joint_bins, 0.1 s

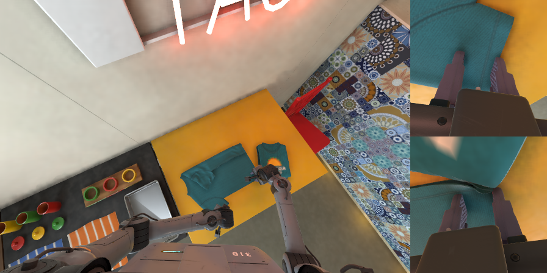R joints -18 10 4 88 -30 -67 89, 283 -300 815, 0 0 -100, -88 -48 0, 34. L joints 1 4 -84 76 -5 -72 58, 85 -91 815, 0 0 -100, -50 -87 0, 34. Torso joints 663. Base. Camera 212 2 1767, 31 1 -95, 3 -100 0

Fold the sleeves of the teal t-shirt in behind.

129 128 127 127 129 128 128 73 128 128 128 128 128 128 128 72 128 128 128 128
